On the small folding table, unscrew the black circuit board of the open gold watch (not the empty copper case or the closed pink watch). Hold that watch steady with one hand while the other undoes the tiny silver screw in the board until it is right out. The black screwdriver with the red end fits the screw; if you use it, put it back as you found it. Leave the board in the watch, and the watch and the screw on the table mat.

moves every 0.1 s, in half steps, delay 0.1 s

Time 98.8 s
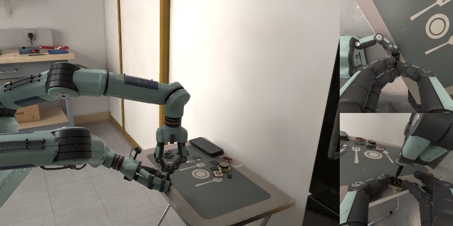C520 R497660502593534488496475403045t500473677i515554678m485527682e435591435 L500644500494600500600506504000t500510676i515490678m485502674e419558481

L500490500
L500484500
L500486500
hold
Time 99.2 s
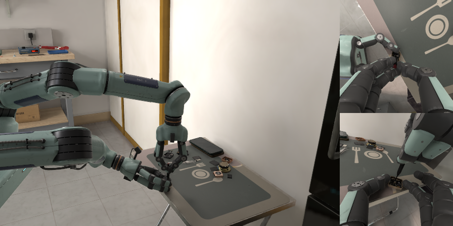C520 R497660502593534487496475403045t500473677i515554678m485527682e435591435 L500642500494600500600506504000t500510676i515490678m485502674e419557481

hold
L500500500500506500500
L498500499500542500500
L496500499500580500500
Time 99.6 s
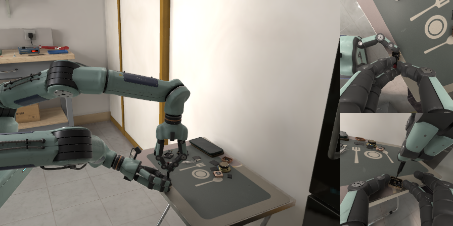C520 R497660502593534487496475403045t500473677i515554678m485527682e435591435 L500642500494600500600506502000t500510676i515490678m485502674e419556481

L494500498500600500500
L496500499500604500500
L496500499500604500500
L496500502500604500500
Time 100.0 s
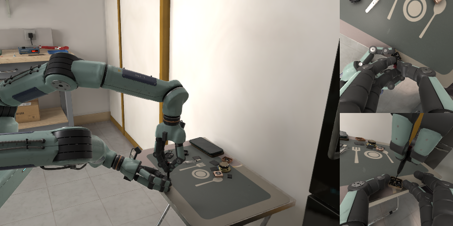C520 R497660502593534488496475403045t500473677i515554678m485527682e435591435 L499642500495600504580506440000t500510676i515490678m485502674e418550484

L495500504500604500500
L497500505500602500500
L497500505500602500500e493470524
L499500504500604500500
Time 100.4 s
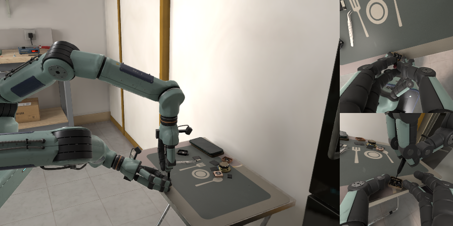C520 R497660502593534488496475403045t500473677i515554678m485527682e435591435 L499642501499600506517506402000t500510676i515490678m485502674e416543489

L499500504500604500500
L499500504500604500500
L501500506500602500500
L502500504500600500500
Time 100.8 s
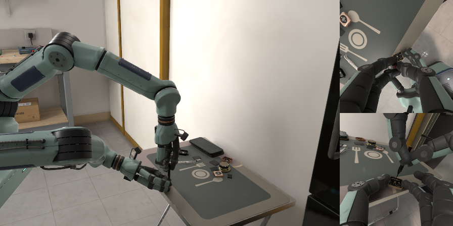C520 R497660502593534488496475403045t500473677i515554678m485527682e435591434 L499642502503600505444506417000t500510676i515490678m485502674e415537496

L502498504500598500500
L503498502500598500500
L503500502499598502500
L503502502499598502500
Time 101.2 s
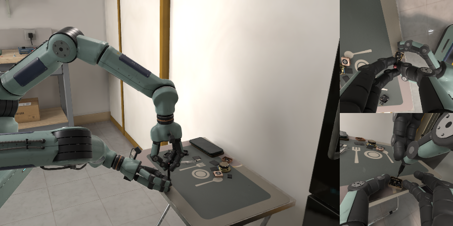C520 R497660502593534488496475403045t500473677i515554678m485527682e435591434 L499642502506600502403506476000t500510676i515490678m485502674e416533507

L503500502500596500500t500479489i500525487
L504500501500592500500
L506500499500590500500e509508533
L506500499497590501500
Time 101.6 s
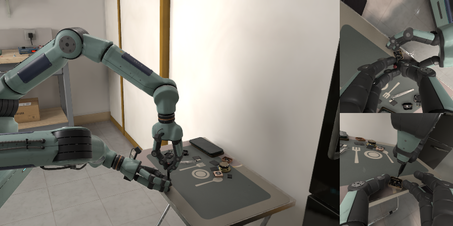C520 R497660502593534488496475403045t500473677i515554678m485527682e435591434 L500642503505600498411506544000t500510676i515490678m485502674e418533517

L504500498497592501500
L503502499500590500500
L502500497500590500500
L501500496500588500500
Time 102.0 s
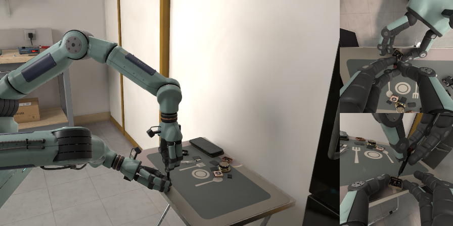C520 R497660502593534488496475403045t500473677i515554678m485527682e435591434 L501642502503600495450506586000t500510676i515490678m485502674e420536524

L502500497500586500500
L501500496500586500500
L502502497500588500500
L501502496500588500500
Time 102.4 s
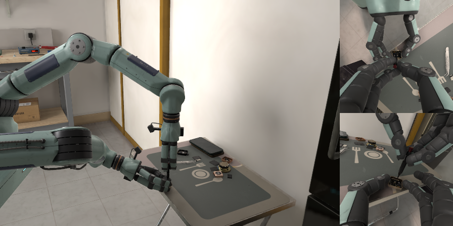C520 R497660502593534488496475403045t500473677i515554678m485527682e435591434 L501642501499600494519506598000t500510676i515490678m485502674e423540528

L501500496500586500500
L498500496500588500500
L497502498500590500500e509518518
L498502496500584500500e512526532
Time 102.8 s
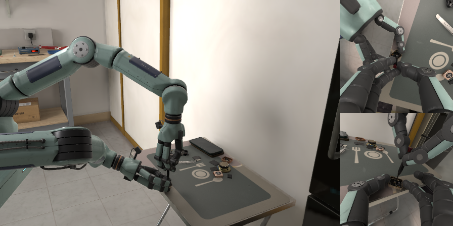C520 R497660502593534488496475403045t500473677i515554678m485527682e435591434 L501643501495600496574506567000t500510676i515490678m485502674e425543529

L498502499500552500500
L500502500500520500500e505514518
hold
L500502500
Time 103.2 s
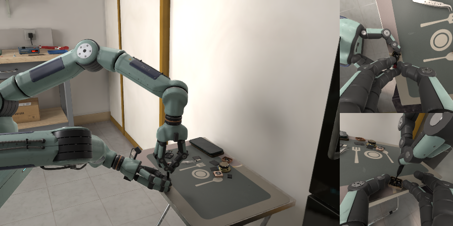C520 R497660502593534488496475403045t500473677i515554678m485527682e435591435 L501643500494600498595506532000t500510676i515490678m485502674e426547534

hold
hold
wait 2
L500502500
hold
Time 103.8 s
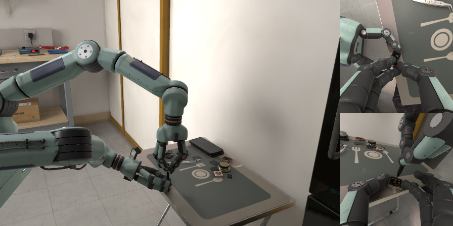C520 R497660502593534488496475403045t500473677i515554678m485527682e435591434 L501643500494600498595506532000t500510676i515490678m485502674e427548535

L500502500
L500502500
L500504500
L498504499
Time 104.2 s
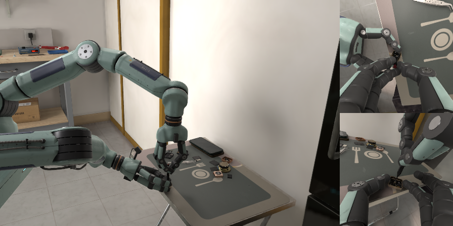C520 R497660502593534488496475403045t500473677i515554678m485527682e435591434 L501644500494600498595506532000t500510676i515490678m485502674e427548535

L498506499
hold
hold
hold
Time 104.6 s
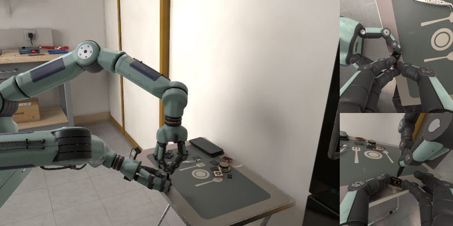C520 R497660502593534488496475403045t500473677i515554678m485527682e435591435 L501644500494600498595506532000t500510676i515490678m485502674e427548535

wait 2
L501506503500464500500e496488485
L502506504500428500500e491478470
L502506504500412500500e490476464
L501506506500410500500
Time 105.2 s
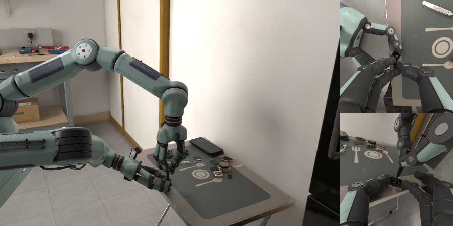C520 R497660502593534487496475403045t500473677i515554678m485527682e435591435 L501644500495600497584506554000t500510676i515490678m485502674e426546532

L501504506500410500500
L501504506500410500500
L498506506500410500500e490482486
L498506506498410499500
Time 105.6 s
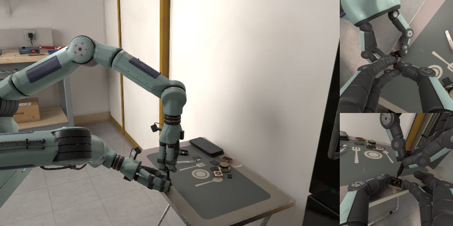C520 R497660502593534487496475403045t500473677i515554678m485527682e435591435 L501644501498600495534505594000t500510676i515490678m485502674e424542528

L498504506500410500500
L497504505500410500500
L495506504500410500500
L493506503500410500500
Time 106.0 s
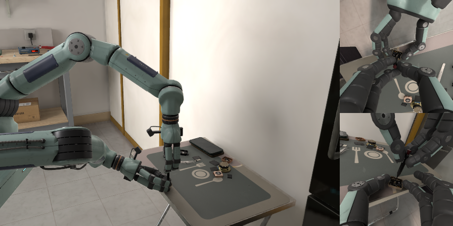C520 R497660502593534487496475403045t500473677i515554678m485527682e435591435 L501644503502600495471506595000t500510676i515490678m485502674e421538525

L493506503500410500500
L494504501500408500500
L494504501500406500500
L494506501500406500500e489494452
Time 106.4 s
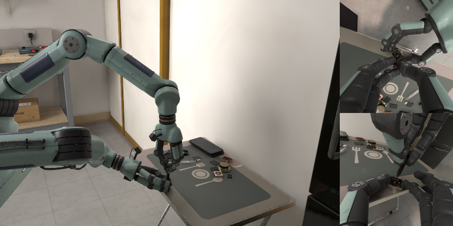C520 R497660502593534487496475403045t500473677i515554678m485527682e435591435 L500644503504600496424506564000t500510676i515490678m485502674e419534519

L493506500502406501500
L494504498502406501500
L495506497500404500500
L495506497501402498500
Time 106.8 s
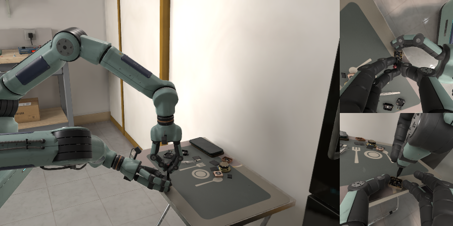C520 R497660502593534487496475403045t500473677i515554678m485527682e435591435 L499644503505600500400505494000t500510676i515490678m485502674e417533510

L495506497502400501500
L496506495502398501500
L497506493500394500500
L497506493500392500500
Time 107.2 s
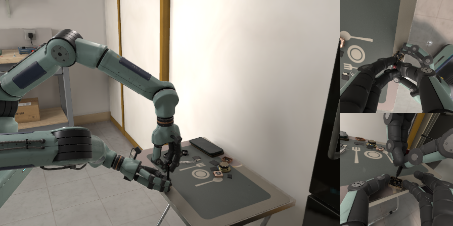C520 R497660502593534487496475403045t500473677i515554678m485527682e435591435 L498644503504600504423506436000t500510676i515490678m485502674e416536500

L499506494502392501500
L500506493502394501500
L502506494500394500500
L503506495500394500500e507542461
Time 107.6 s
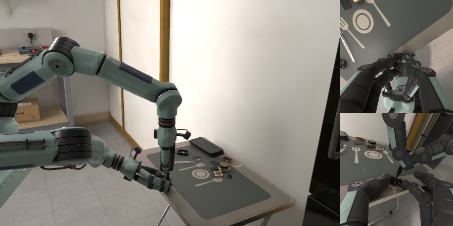C520 R497660502593534487496475403045t500473677i515554678m485527682e435591435 L498644501500600506499506400000t500510676i515490678m485502674e416542490

L503506495502392501500
L504506493502392501500
L505506496500392500500
L506506499500394500500
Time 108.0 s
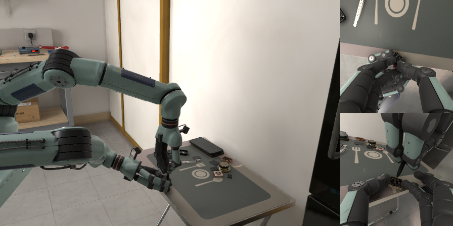C520 R497660502593534488496475403045t500473677i515554678m485527682e435591435 L499644500496600505569506428000t500510676i515490678m485502674e417550484

L506504502500394500500
L506504502500394500500
L504506501500420500500
L503506499500460500500
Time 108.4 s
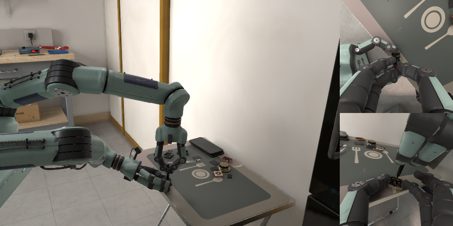C520 R497660502593534488496475403045t500473677i515554678m485527682e435591435 L500644500494600501600506496000t500510676i515490678m485502674e419556481

L500502500
L500498500
L500492500
L500486500
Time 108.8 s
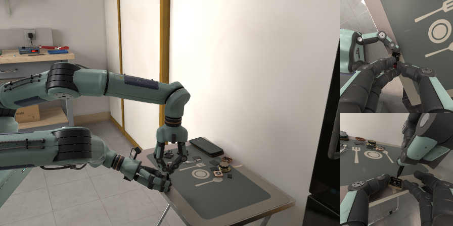C520 R497660502593534488496475403045t500473677i515554678m485527682e435591435 L500644500494600500599506514000t500510676i515490678m485502674e419558481

L500486500
L500492500
hold
hold
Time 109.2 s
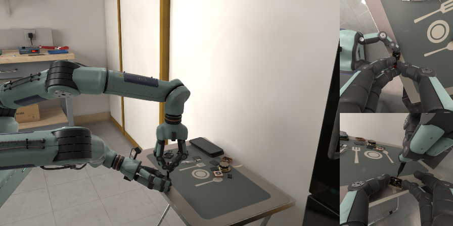C520 R497660502593534488496475403045t500473677i515554678m485527682e435590435 L500642500494600500599506514000t500510676i515490678m485502674e419556481

Rt500496500m500494499
Rt500485500m500513501
Rm500514501
Rt500485499m500514501
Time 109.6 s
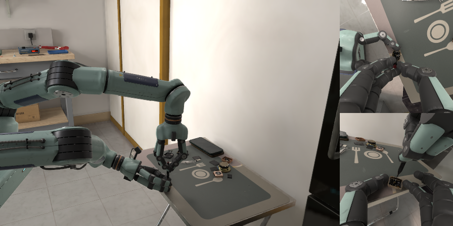C520 R497660502593534487496475403054t500466676i515554678m485532683e435590434 L500641500494600500599506514000t500510676i515490678m485502674e419556481

Rt500484499m500512500
Rt500485500m500506500
R499504502499500502500t500489501m500502499 L500500500
Rt500497503
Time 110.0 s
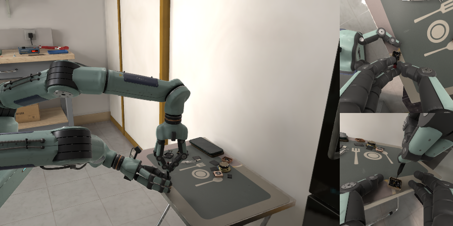C520 R497659502594533488496476403071t500455675i515554678m485544683e435590434 L500641500494600500599506514000t500510676i515490678m485502674e419556481

Rt500505504
Rt500508504
R501508498t500512502
Rt500515499
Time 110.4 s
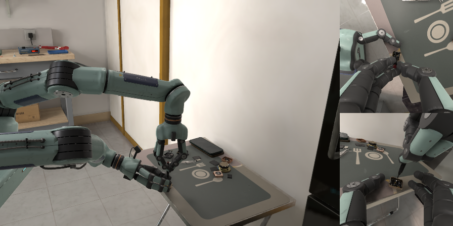C520 R497659503593533488496476403066t500460679i515554678m485544682e435590435 L500641500494600500599506514000t500510676i515490678m485502674e419556481

R501506496t500512495
R499502497t500500496 L500500500500506500500
R497488498t500492496 L497498501498542499500
R489474498497500501500t500488499 L494496498498580499500
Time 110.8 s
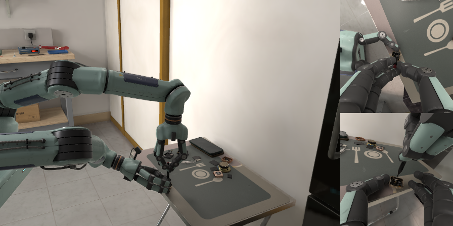C520 R497660502593534487496475403056t500470675i515554678m485544682e435591435 L500642500494600500599506509000t500510676i515490678m485502674e419556481

R464472503t500492501m500501499 L492490497500598500500e490470508
R437480508t500496502m500502497 L493488500500600500500e489468509
R440486525505492503500m500503497 L498486506498600499500
R462486539511482502500t500500501 L504484508498600499500
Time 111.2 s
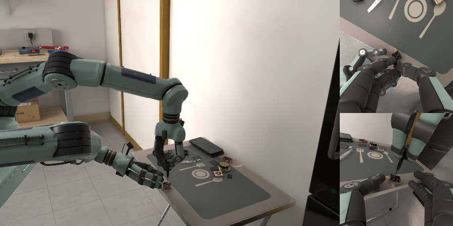C520 R488655503593534488497475403067t500460676i515554678m485544680e435587435 L499640500495600503581506442000t500510676i515490678m485502674e417550483

R486488546515474503500e505488472 L511488512500600500500
R501490549517468504500m500501499e506490463 L517492514500602500500
R510490550518468505500m500500499e506490458 L521496519498600499500
R510490550518466505500 L526496522498598499500
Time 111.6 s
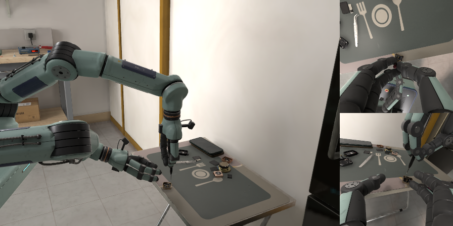C520 R485653512593537507513484402068t500460677i515554678m485547679e435584431 L501638502498600505530505405000t500510676i515490678m485502674e417544490

R511490548518466505500 L525498527497596501500
R512492547518468505500 L522498532497594501500
R510492546517468504500 L518500534498592499500
R510492546517468504500 L515500534500590500500
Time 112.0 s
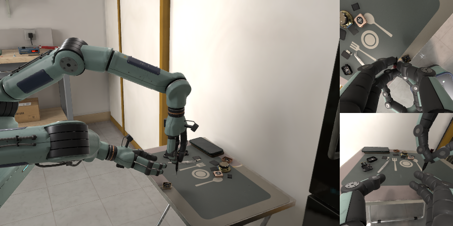C520 R487651524586537535538499407067t500460677i515554678m485546678e436582424 L507637509501600503453503412000t500510676i515490678m485502674e420542501

R512494544516470506500 L516502537500588500500
R509496530511478505500 L516500537499586502500
L514500536499586502500
L517500533499586502500
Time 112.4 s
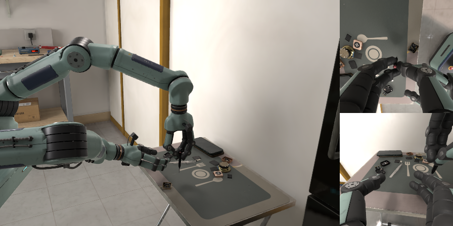C520 R489650532577536552553508416067t500460677i515554678m485546678e436581419 L510637516502600502409503458000t500510676i515490678m485502674e423542512

L515502532500586500500
R502500501 L514502529500584500500e512518532
L514500526499584502500
L515502524499582502500
